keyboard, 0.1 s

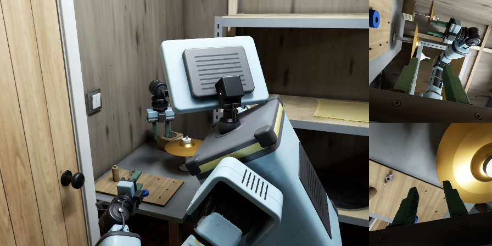R -109 552 1403, 0 100 1, 97 -1 26, 40. L -167 578 1061, 22 -8 97, -2 -100 -7, 40. Base. Camera 726, -1 33 94, 100 2 0

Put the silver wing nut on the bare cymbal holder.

R> a11 f6 s3 e4
